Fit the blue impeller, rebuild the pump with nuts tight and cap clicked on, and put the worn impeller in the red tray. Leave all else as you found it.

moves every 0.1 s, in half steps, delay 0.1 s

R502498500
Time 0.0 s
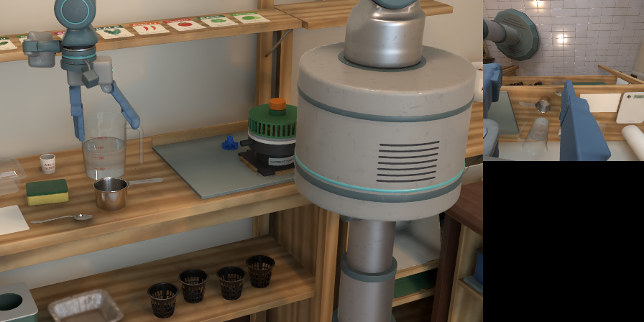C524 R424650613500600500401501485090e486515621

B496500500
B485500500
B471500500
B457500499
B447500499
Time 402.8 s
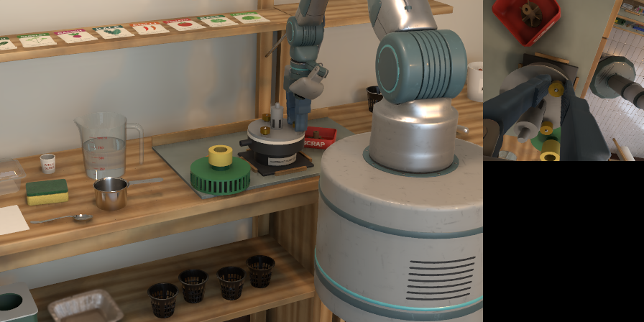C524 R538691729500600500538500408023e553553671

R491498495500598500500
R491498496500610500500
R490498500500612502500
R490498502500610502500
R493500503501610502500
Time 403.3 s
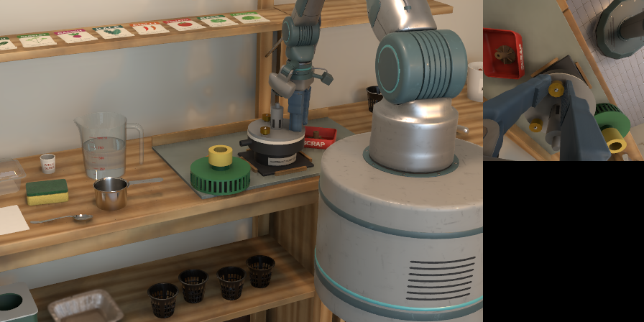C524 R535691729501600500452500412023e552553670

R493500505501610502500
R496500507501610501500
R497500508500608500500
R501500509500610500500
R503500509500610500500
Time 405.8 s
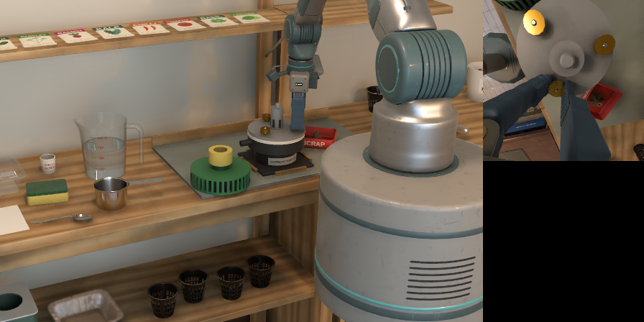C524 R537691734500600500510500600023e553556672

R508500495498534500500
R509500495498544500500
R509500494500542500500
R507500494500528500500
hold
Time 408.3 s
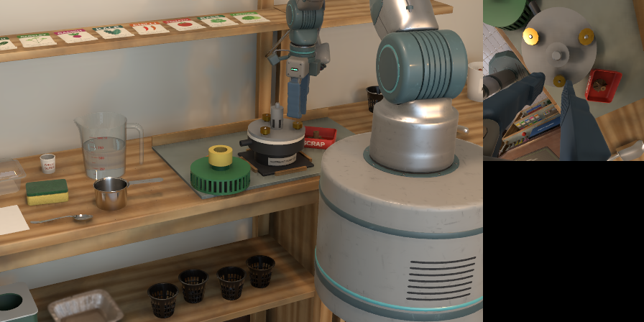C524 R537682733500600500533500595037e554549669

R452502443500436500500
R448502439500430500500
R446502437500426500500
R444504436500426500500
R438504438500424500500
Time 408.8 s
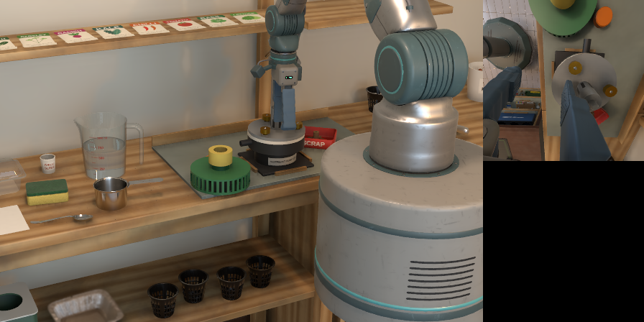C524 R525682720500600500479500598068e547545663

R431506439500418500500
R421510444500412500500
R412514451499410502500
R405518461499410501500
R404518468498410501500
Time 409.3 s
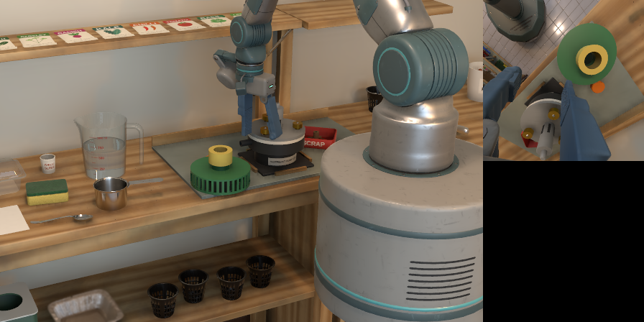C524 R503686704500600500413500549068e534544656

R410518470500416500500
R417514474501424502500
R437510478500442502500
R460504487500464502500
R485502494500482502500
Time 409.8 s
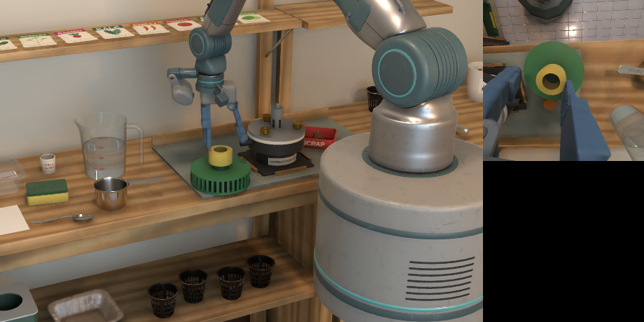C524 R481690698501600500401501484068e520552652

R496498497
hold
hold
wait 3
R502506498
R502516498
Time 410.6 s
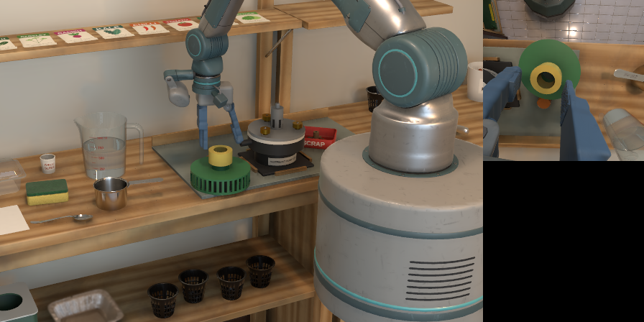C524 R480691698500600500402500480068e519552652

R502526498
R502528498
R502520498
R502510498
R504502499
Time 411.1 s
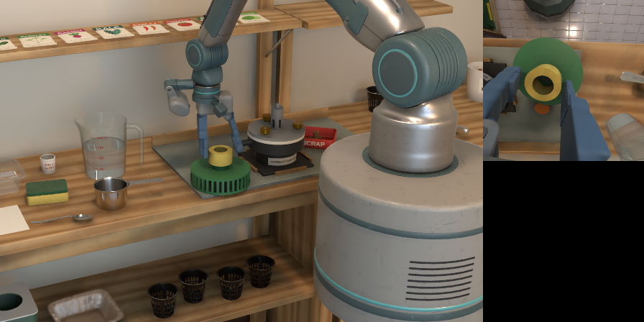C524 R480697698500600500402500480068e518557654

R506498499
R508496500
hold
hold
R502498498500500500481
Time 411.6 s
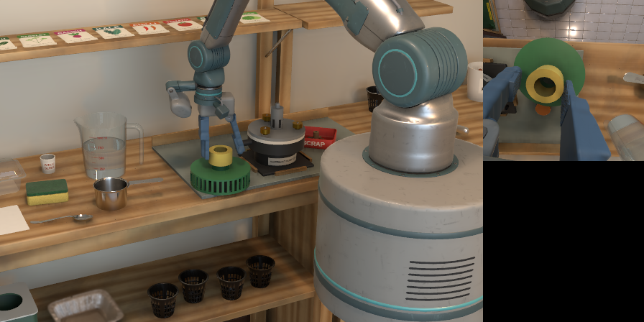C524 R481698698500600500402500480068e518557654

hold
hold
hold
hold
hold
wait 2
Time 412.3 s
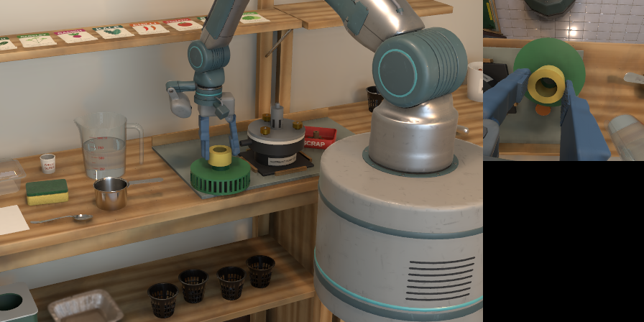C524 R481698698500600500402500480055e518557654

R502486498
R502470498
R502446498
R502430498
R509434506
R518450514
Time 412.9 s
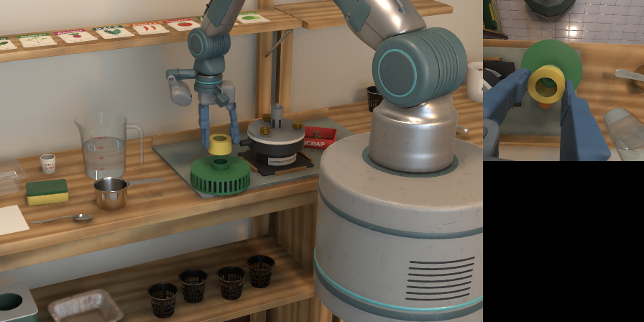C524 R481688698500600500402500480055e520550651

R535464530
R548466543
R560464553
R564462558
R566462558
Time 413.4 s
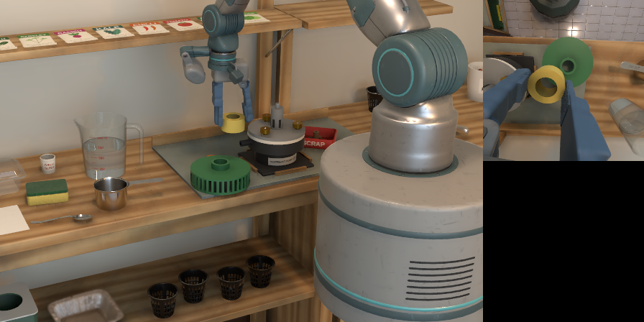C524 R490678707500600500402500480055e529545653

R566462558
R566462558
R566462558
R562464554
R555468548
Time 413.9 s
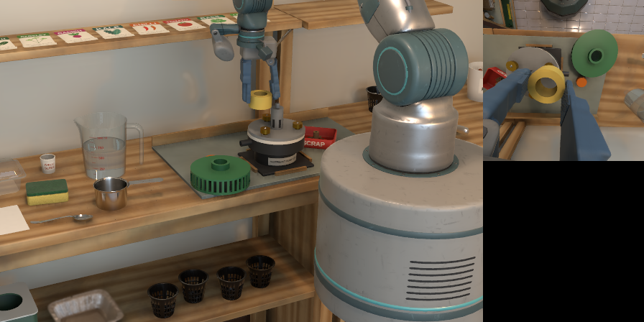C524 R507669723500600500402500480055e540542658

R540482535
R524498521
R513520509
R506534501
R503532496
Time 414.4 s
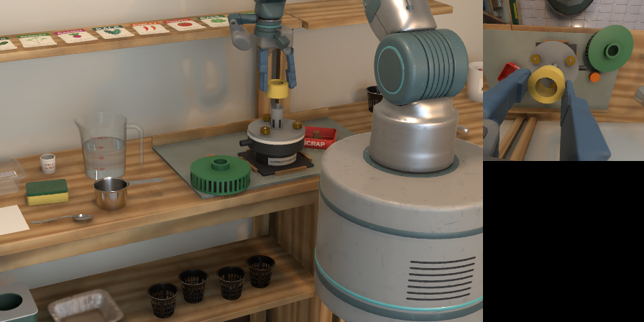C524 R516667732500600500402500480055e545544662

R501520496
R501508496
hold
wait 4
R502498498
R505500497502500500500
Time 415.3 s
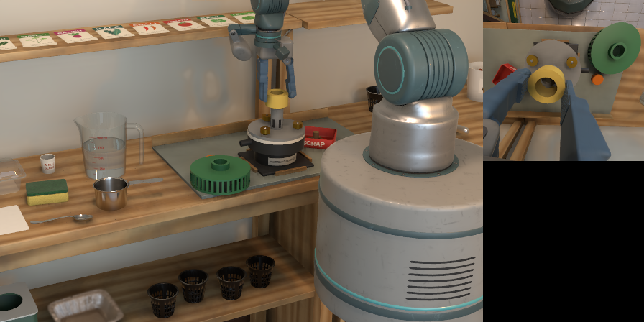C524 R516672731500600500402500480055e544547663

R507504497
R505504497
R502504498
R502504498
R502506498
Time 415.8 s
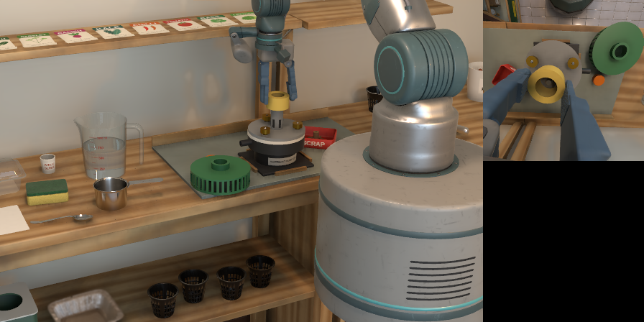C524 R517674731500600500402500480055e544547664

R502506498
R502504498
hold
hold
hold
R500508498
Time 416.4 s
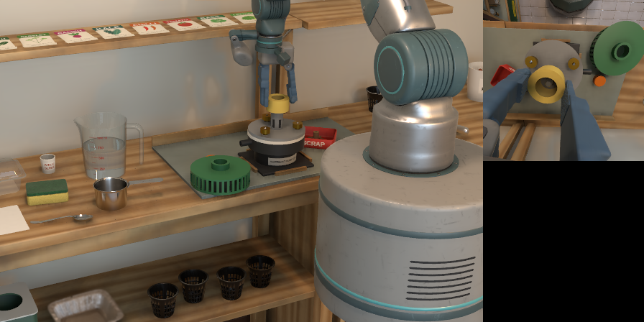C524 R517675731500600500402500480055e544548664

R500520498
R502536498
R502542498
R503538496
R503528496
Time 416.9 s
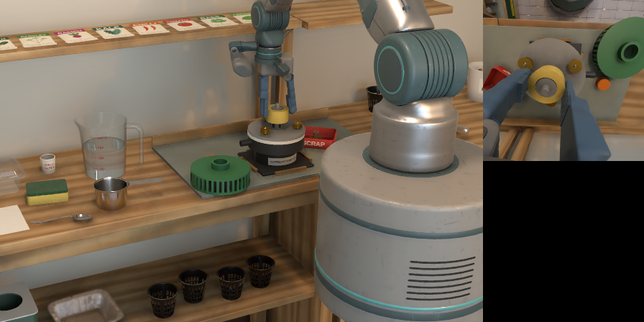C524 R517683731500600500402500480055e543552667

R503516496
R502508498
R500502500
R502502498
hold
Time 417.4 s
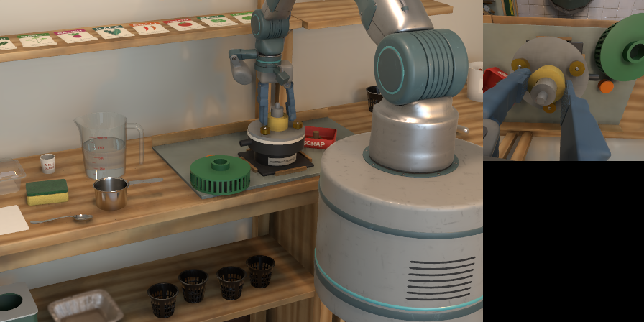C524 R517688731500600500402500480055e542555668

hold
hold
R500498498500500500513
hold
hold
hold
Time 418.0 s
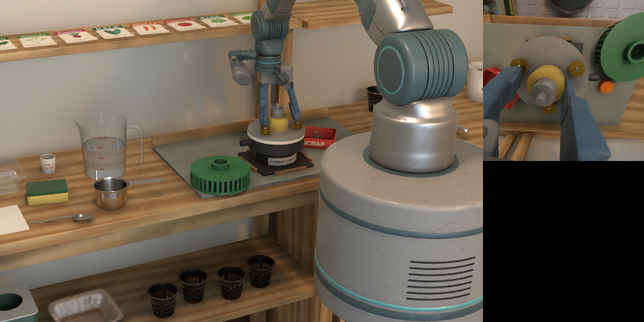C524 R517688731500600500402500480068e542556669

R500496498
R495496497
R493492496
R497484495
R502468498
R502448498
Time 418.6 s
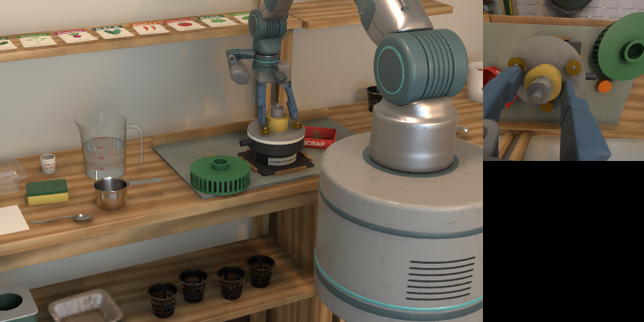C524 R515687731500600500402500480068e541555668

R501446494
R499462485
R492486468500496500491
R481504445500494500500
R463520424500490500500
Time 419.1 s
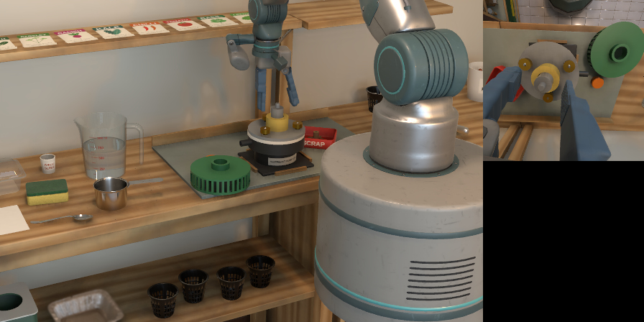C524 R515678728500600501402500479068e542548663

R445532411500486500500
R435540413500486500500
R432542426500486500500
R433542441497486501500
R434540452497486501500
